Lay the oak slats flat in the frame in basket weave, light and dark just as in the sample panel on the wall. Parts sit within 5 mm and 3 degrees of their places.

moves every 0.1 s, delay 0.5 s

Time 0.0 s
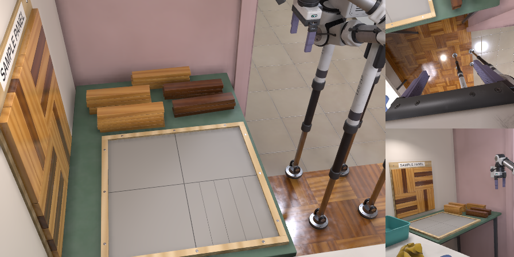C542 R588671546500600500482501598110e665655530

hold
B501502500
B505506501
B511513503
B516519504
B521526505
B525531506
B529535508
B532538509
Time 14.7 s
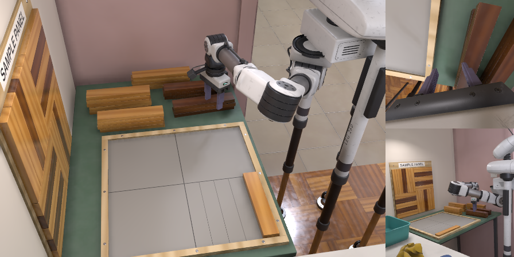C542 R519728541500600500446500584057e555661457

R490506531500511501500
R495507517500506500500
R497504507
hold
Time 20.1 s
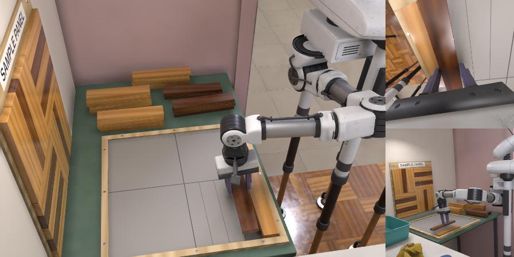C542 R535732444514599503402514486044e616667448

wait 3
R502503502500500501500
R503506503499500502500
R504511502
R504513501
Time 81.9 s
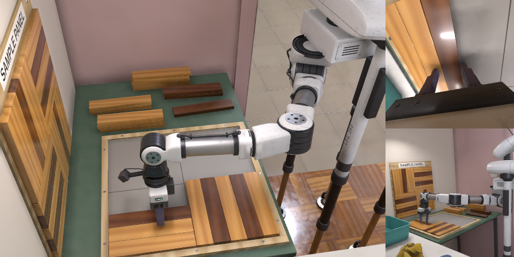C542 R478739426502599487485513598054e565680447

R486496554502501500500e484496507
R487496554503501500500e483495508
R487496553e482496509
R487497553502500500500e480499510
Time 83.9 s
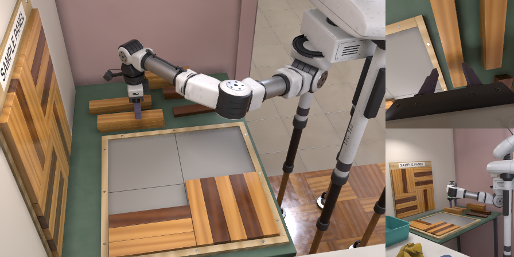C542 R454727527500600499486501599057e527673474

R500505500
R501513500
R501517499
R501513499
R500506500
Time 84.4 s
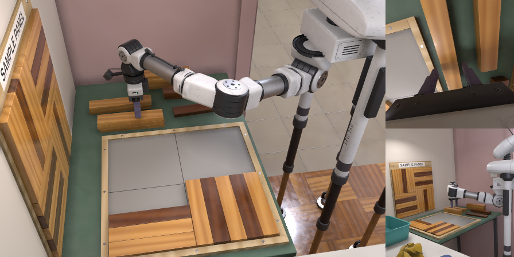C542 R453728529500600500486500599057e525674476

hold
hold
R500500500500501500478
hold
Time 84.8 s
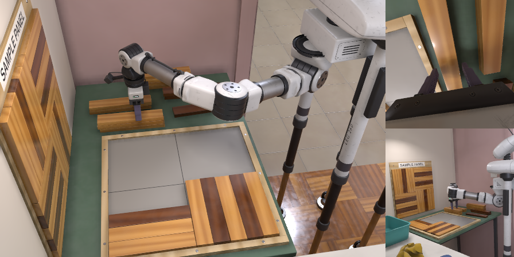C542 R453733529500600500486500599057e525676476

hold
hold
hold
hold
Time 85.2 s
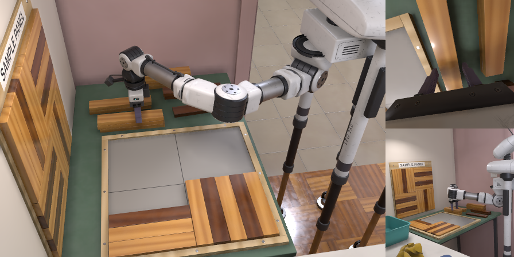C542 R453734529500600500486500599057e525677475

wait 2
R501492496
R503485488e508489494
R507483472499499500500
R511488456498499500500
R514494446498500500500e527496474
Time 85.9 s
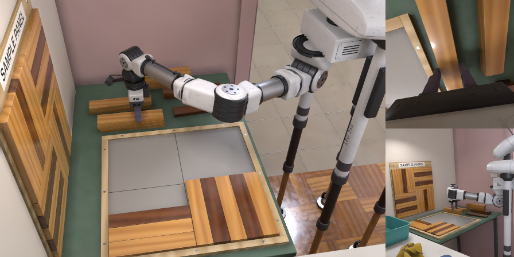C542 R453734529500600500487500599044e525677475

R515499443497500500500e528497475
R514501443497500499500e529498477
R514502443497500499500e527499480
R514501442497500499500e528499481
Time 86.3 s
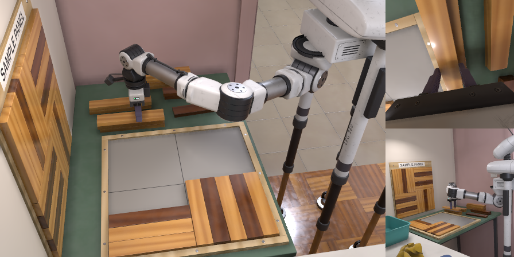C542 R455729521500600499486501599044e528674473

R515500442497500500500e527499483
R515501443497500500500e526499485
R515501443497499500500e524499487
R514500443497499499500e523500489
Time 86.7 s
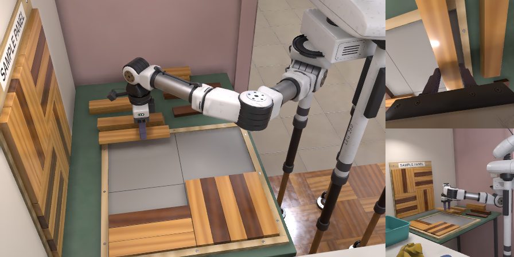C542 R461729498501600495486505599044e540673462

R514500443497500499500e522502490
R514502445497500500500e519502491
R514504448497500500500e516500493
R511507460
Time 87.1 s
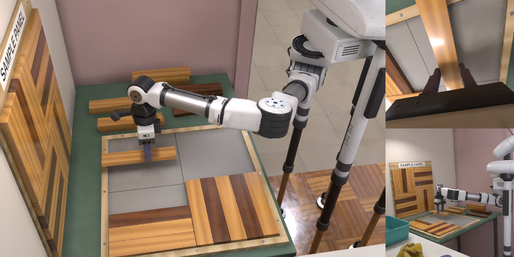C542 R467730474501600492486509599044e551673455

R506509475499500500500
R502506489499500500500
hold
R500500500
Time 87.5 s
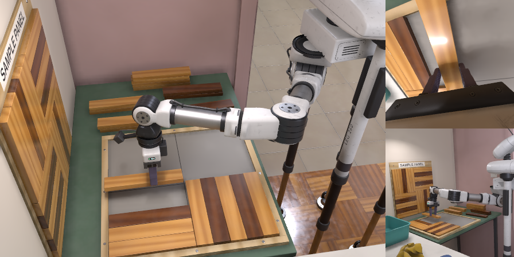C542 R472730453502599488486512598044e560674450

hold
hold
hold
R501509497
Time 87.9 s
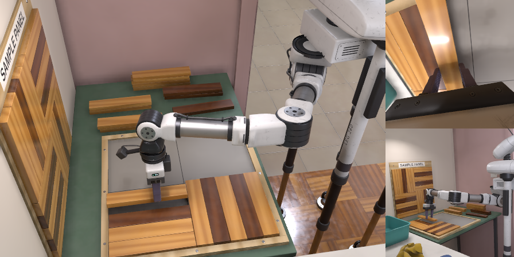C542 R475733441502599486486514598044e564675449

R501518494
R501518494
R500510496
hold
hold
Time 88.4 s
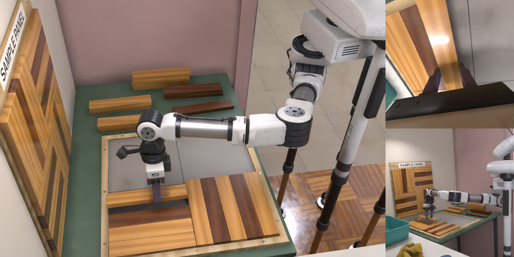C542 R475733441502599486486514598044e564675449

hold
R500500500500500500510
hold
hold
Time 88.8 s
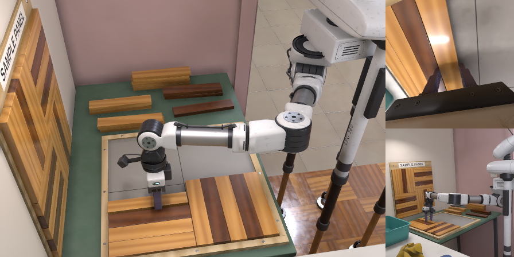C542 R476739439502599486486514598044e564679448

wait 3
R500500499
R501500496
R501500495
R501500496
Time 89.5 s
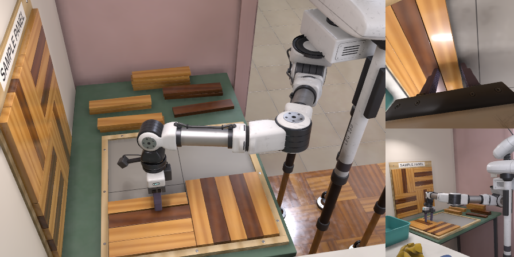C542 R476739439502599486486514598054e564679448

R500496500
R499489505
R496484517501500501500e497490502
R492484532e493489504
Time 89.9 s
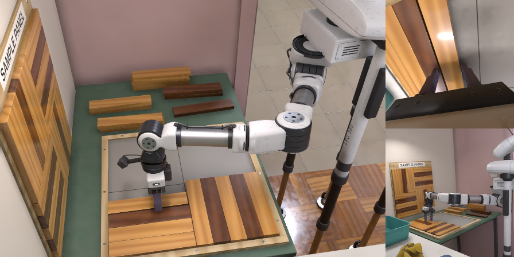C542 R476739438502599486486514598054e564679448

R488489544502500500503e488492506
R486494551502500500500e482495508
R486496553502500500500e483498508
R487497554503501500500e480499509
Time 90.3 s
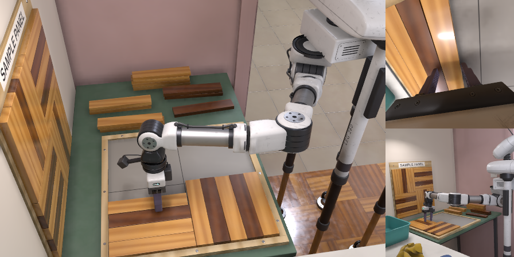C542 R476738438502599486486514598054e564678448

R486498554e480500510
R486499553503500500500e477499512
R486499553e477501513
R486498553503500501500e477500514
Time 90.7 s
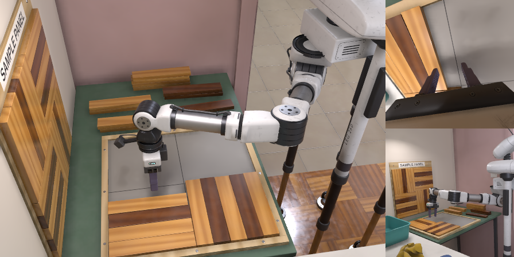C542 R471733454502599489486512598054e560675450

R486498554e476500516
R486497553502500501500e475499518
R487498553503500500500e474500520
R487498553503500500500e473501522
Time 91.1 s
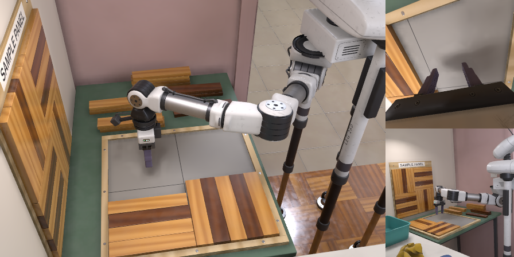C542 R466732477501600492486508599057e551674455

R486499553503500500500e473501524
R487500551e474502525
R489503542502501501500e480502521
R493507529e487504514
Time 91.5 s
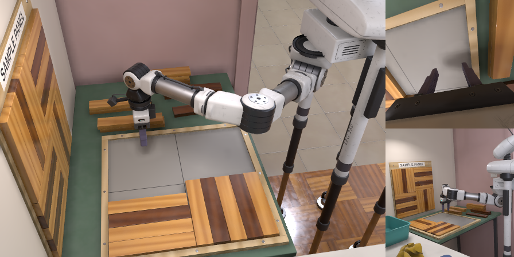C542 R460731499500600495486505599057e540674462

R496507515
hold
hold
hold
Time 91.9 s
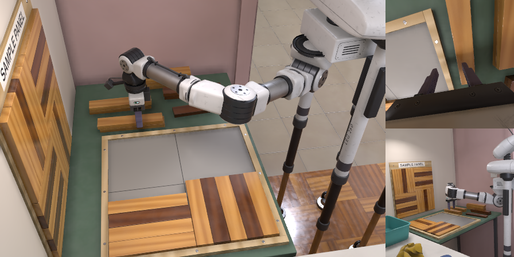C542 R455730521501600498486502599057e529674472

hold
R501509500
R503517500501499500500
R503517500
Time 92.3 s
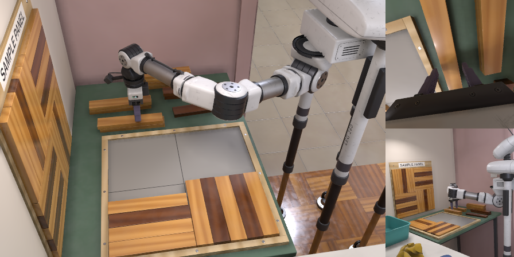C542 R453732529500600499487501599057e525676476

R501510499
hold
hold
R500500500500500500478
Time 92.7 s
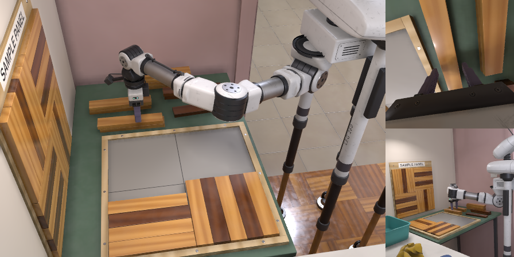C542 R453735529500600500487500599057e525676476

hold
hold
hold
hold
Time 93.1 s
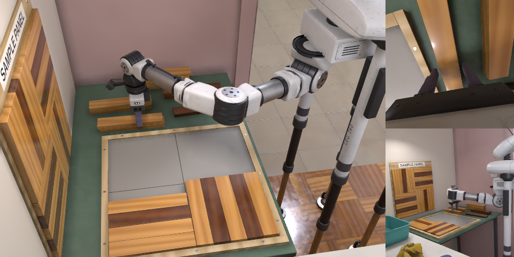C542 R454738529500600500486500599057e525679475

hold
hold
hold
R501493497
R502486492
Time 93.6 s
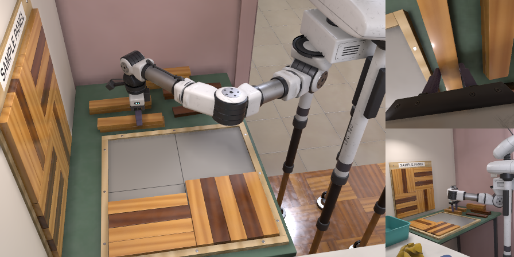C542 R454738529500600500486500599045e525679475

R506483478499500500500e511488490
R510485464498500499500
R512490454497500499500
R513495450497500500500e524496478
R513498449497500500500e525495479
R513498448497500500500e526496480
R513499449497500499500e526497482
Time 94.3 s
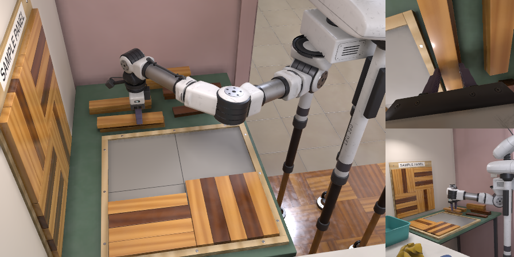C542 R455734525500600500486500599044e528677473

R514499449497500499500e524498484
R514498449497499500500e524498485
R513498448497499500500e525498486
R513498448497500500500e523498488
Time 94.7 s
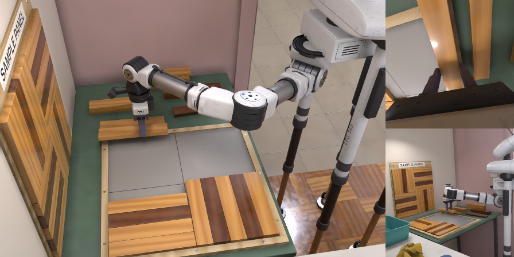C542 R460731505501600496486504599044e538674463

R513499449497500499500e521498490
R513500451497500499500e520499491
R512501455497500500500e518500492
R509505467e513502494
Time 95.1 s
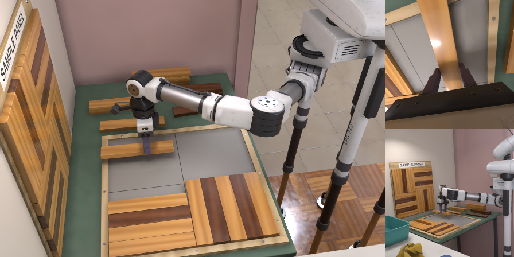C542 R465731486502600492486508599044e548674456

R506508480499500500500
R502506491
hold
hold
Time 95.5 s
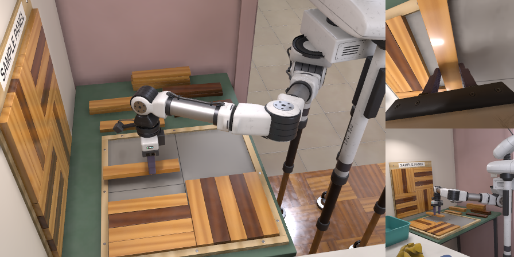C542 R471731462502599488486512598044e557673452

hold
R503503499500499500500
R505507497
R504511496
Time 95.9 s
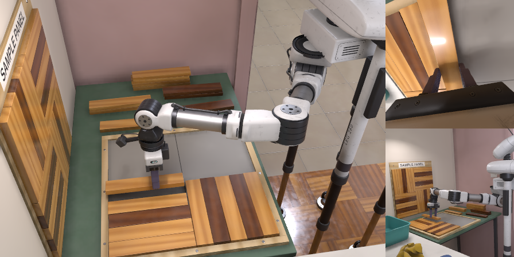C542 R473733452502599487486514598044e561674450

R502513496
R501511497
R500507497
R500503498
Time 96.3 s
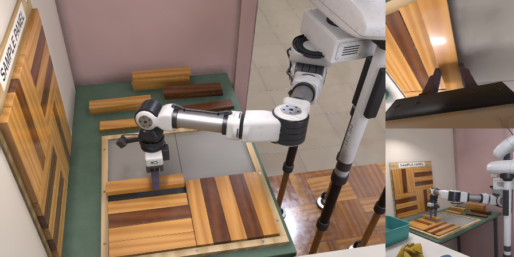C542 R474734452502599486485514598044e561675449

hold
hold
hold
R500500500500500500510
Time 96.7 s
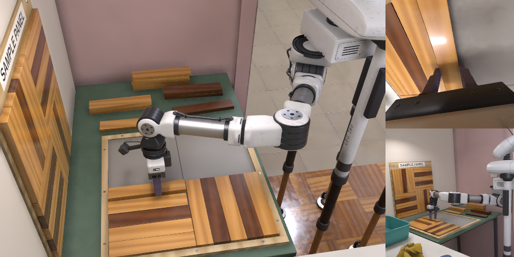C542 R475739450503599487485514598044e563677449

hold
hold
hold
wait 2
R500500499
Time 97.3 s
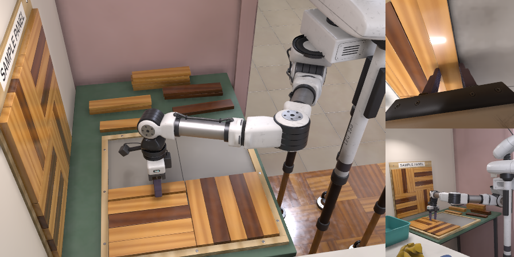C542 R475739450502599487485514598044e563678448

R500500496
R501500495
R501500496
R500496501
R498489506
R494484519e494490504
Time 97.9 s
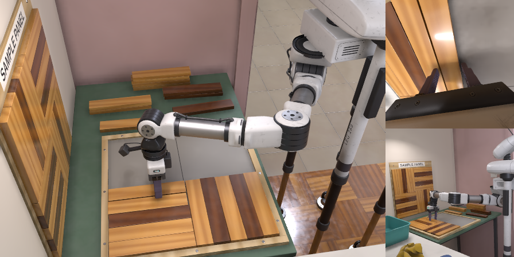C542 R475739450502599487485514598054e563678448

R489485534501499500500e487490507
R485489547502499500503e480492510
R482494552502500500500e475496512
R481497554502500501500e473499513
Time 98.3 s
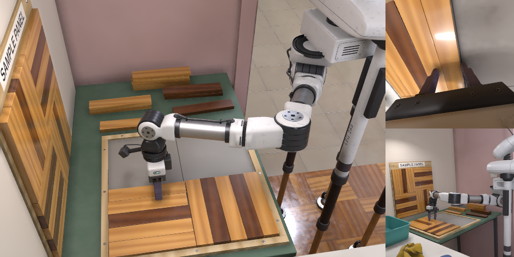C542 R475739449502599487485514598054e563678448

R481498555502500501500e473501514
R482499555503500500500e473500516
R482499555503500500500e470500519
R482498554e470500521
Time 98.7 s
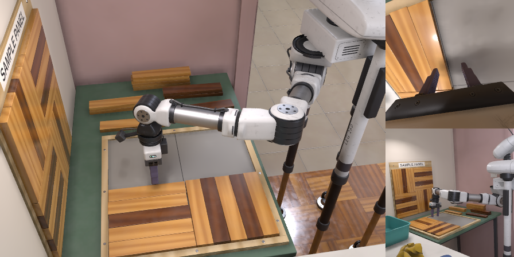C542 R471733461502599488484512598054e558674451

R482498554502500501500e469501523
R482498554502500501500e470501525
R482499555502500501500e469501528
R482498555502500500500e470502530
